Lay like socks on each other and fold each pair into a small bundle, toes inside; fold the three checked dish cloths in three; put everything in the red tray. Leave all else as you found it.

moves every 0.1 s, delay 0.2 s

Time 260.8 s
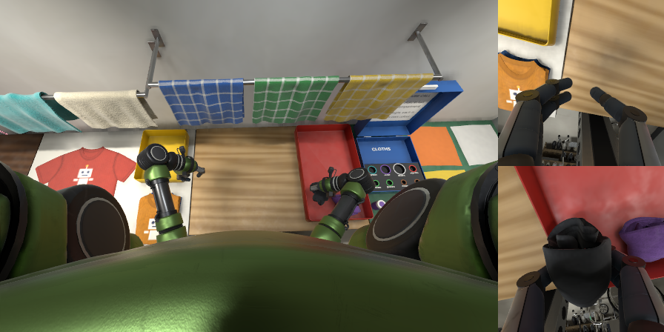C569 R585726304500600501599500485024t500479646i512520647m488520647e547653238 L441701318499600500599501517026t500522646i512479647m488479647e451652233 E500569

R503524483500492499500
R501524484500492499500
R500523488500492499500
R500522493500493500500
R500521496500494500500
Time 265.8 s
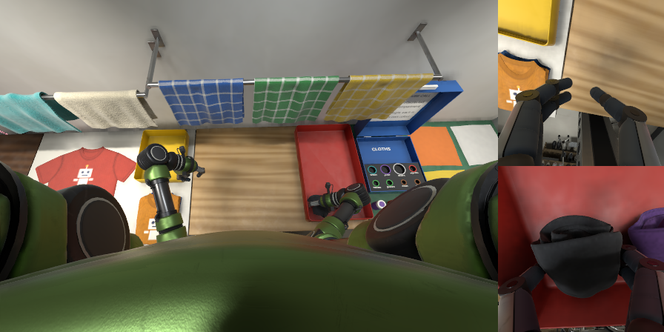C569 R591748294500600500600500503078t500452646i512547647m488547647e550654244 L441701318499600500599501517026t500522646i512479647m488479647e451652233 E500569

hold
Ri500503500m500503500
R500500499
Rt500497500i500503500m500503500
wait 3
Rt500497500i500504500m500504500
R499500499
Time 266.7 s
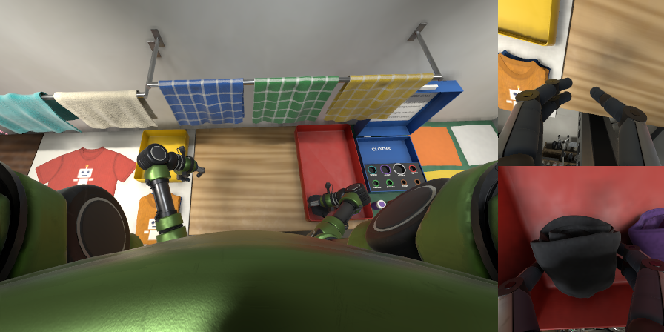C569 R591748294500600500600500503090t500445646i512553647m488553647e551654244 L441701318499600500599501517026t500522646i512479647m488479647e451652233 E500569

Rm500503500
hold
Rt500496500i500503500m500503500
R500500500
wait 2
Rt500497500i500504500m500504500
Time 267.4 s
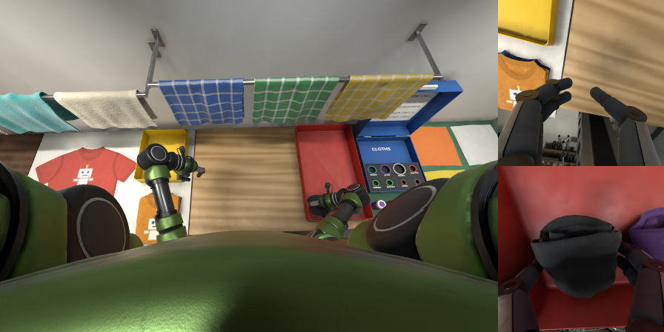C569 R591748294500600500600500503101t500440646i512558647m488558647e550654244 L441701318499600500599501517026t500522646i512479647m488479647e451652233 E500569

R500500499
R500499499
R500492500
R500484500t500499500
R500478501
R500476501t500499500i500501500m500501500
R499476501
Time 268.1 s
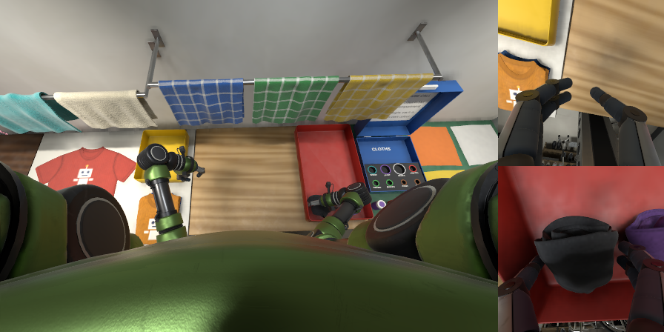C569 R591745294500600500600500503109t500436646i512562647m488562647e550654243 L441701318499600500599501517026t500522646i512479647m488479647e451652233 E500569

R500477501
R500478503500502500500
R500479505500503500500
R500480506500504500500
R500481506500505500500
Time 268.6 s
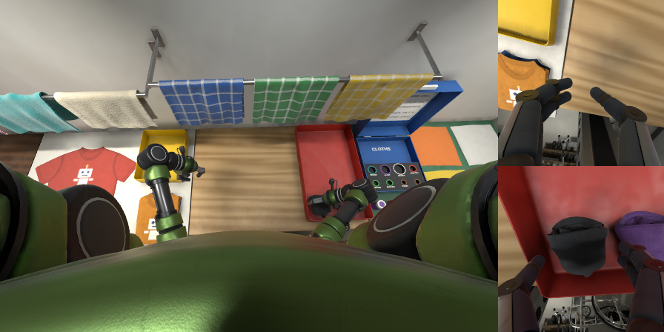C569 R591735295500600500600500502110t500436646i512563647m488563647e547653241 L441701318499600500599501517026t500522646i512479647m488479647e451652233 E500569

R500481506500505500500
R500482506500505500500
R500487504
R500493502
hold
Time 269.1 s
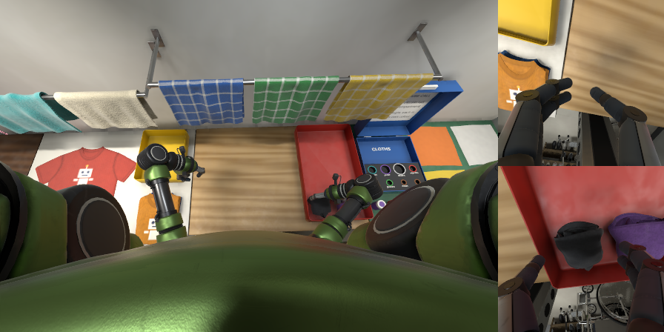C569 R591727298500600500600500495110t500436646i512563647m488563647e547653240 L441701318499600500599501517026t500522646i512479647m488479647e451652233 E500569

hold
hold
B497502500
B490509501
B479519503
B468528504
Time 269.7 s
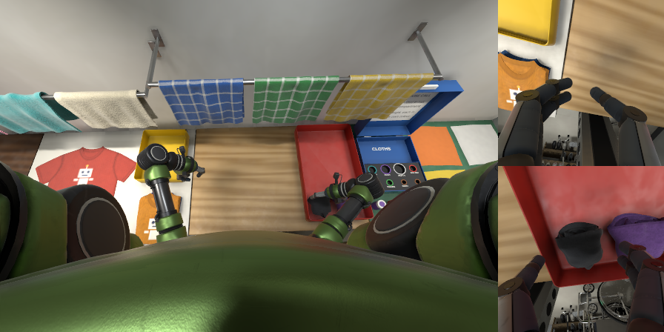C569 R591726298500600500600500495110t500436646i512563647m488563647e547653240 L441701317499600500599501517026t500522646i512479647m488479647e451652233 E500569

B460535505
B455540505
B453542505
B454540505
B460535505
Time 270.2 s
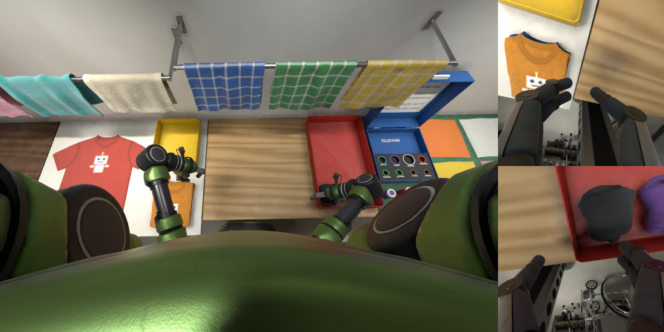C569 R591726298500600500600500495110t500436646i512563647m488563647e549653242 L441701317499600500599500517026t500522646i512479647m488479647e454652235 E500569

B468528504
B478519503
B488510502
hold
hold
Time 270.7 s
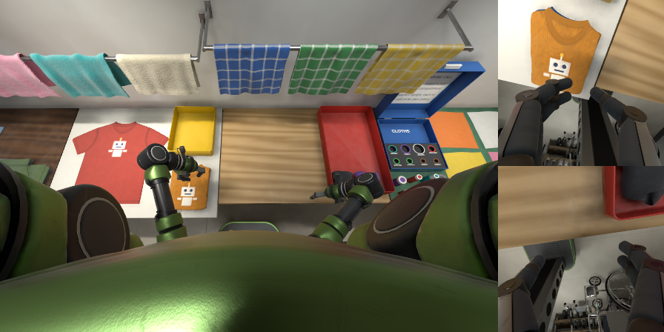C569 R592726299500600500600500495110t500436646i512563647m488563647e549653242 L442701319500600501599500517026t500522646i512479647m488479647e453652235 E500569

hold
hold
R498499498
hold
hold
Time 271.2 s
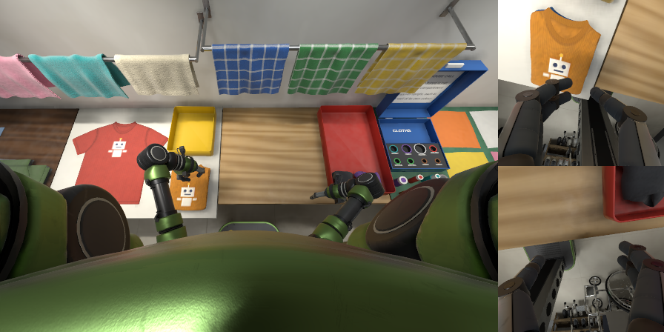C569 R590727298500600500600500495110t500436646i512563647m488563647e546653239 L441701317499600500599501517026t500522646i512479647m488479647e450652232 E500569

hold
hold
R493496506501494497500t500501500i500499500m500499500 L505500503501507504500i500499500
R486492511503489493500 L509500506502513507500t500501500m500499500
R479488515504484490500t500505501i500496501m500496501 L512499508503518510500
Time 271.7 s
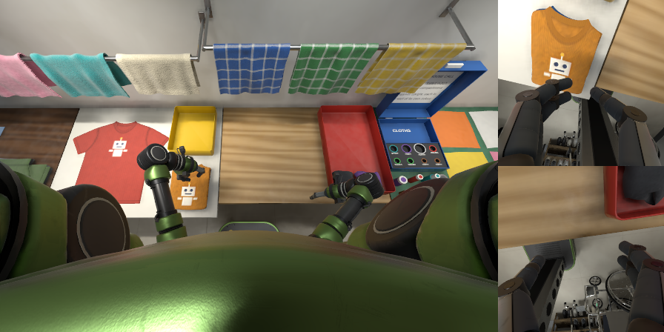C569 R591726298500600500600500495110t500436646i512563647m488563647e547653240 L441701318499600500599501517026t500522646i512479647m488479647e451652233 E500569

R478488515504484490500t500504500i500496500m500496500 L512499508504519510500i500499500
R478488516504483490500 L512499509504520510500
R478488516504483490500t500503499i500494499m500494499 L513500509504520510500t500501500i500499500m500499500
R479488517505483490500t500503499i500497499m500497499 L513500509503520511500
R479488517505483490500t500504500i500496500m500496500 L513500508503519511500i500499500
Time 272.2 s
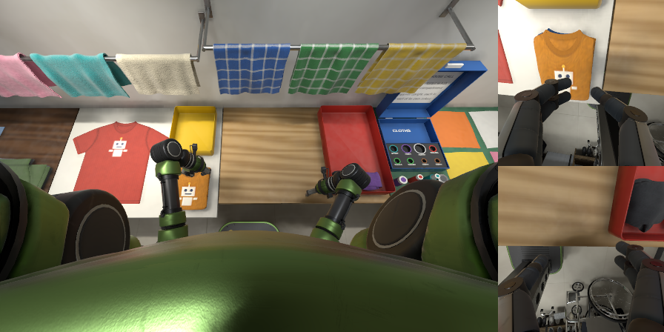C569 R583722305513599506597486517101t500440646i512558647m488558647e546652234 L446701322486599507598515491028t500523646i512478647m488478647e448653234 E500569

R479489516505483490500t500505500i500495500m500495500 L513500508503519511500
R479488516504483490500t500505500i500495500m500495500 L513500508503519510500t500501500m500499500
R479488516504484490500t500505500i500495500m500495500 L512500508503520510500
R479488516504484490500t500505500i500495500m500495500 L512499509503520510500i500499500m500499500
R479489516504483490500t500505500i500495500m500495500 L512500509504520510500
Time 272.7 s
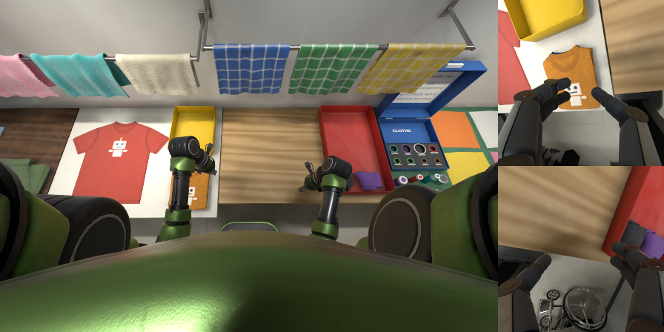C569 R574717313526595518586469540087t500447645i512551647m488551647e549651228 L451701326473595518588531464031t500525646i512477647m488477647e445653237 E500569

R479488516504483490500t500505500i500495500m500495500 L513500509504519510500t500501500m500499500
R479488517505483490500t500505500i500495500m500495500 L512500508503519510500
R479488516505484490500t500505500i500495500m500495500 L512499508504519510500
R479489518508484491500t500505500i500495500m500495500 L512499510507518510500
R478490520511484492500t500505500i500495500m500495500 L512498513512517509500i500499500m500499500
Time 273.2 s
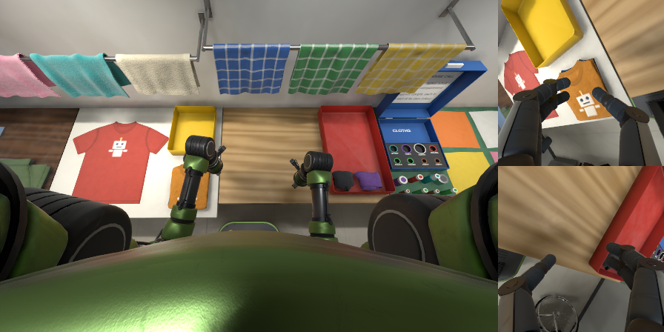C569 R565712321534589531568454557073t500454645i512544647m488544647e555652227 L456701330466589531568546443033t500526646i512476647m488476647e444653239 E500569

R478491521514484493500t500505500i500495500m500495500 L512498514514516508500
R478491521515484493500t500505500i500495500m500495500 L512497515515516507500
R478490521516484493500t500505500i500495500m500495500 L512497515515516506500
R478490522516484493500i500498500m500498500 L512497516516516506500t500501500i500499500
R478490522516484493500t500503500i500497500m500497500 L512498515516516507500
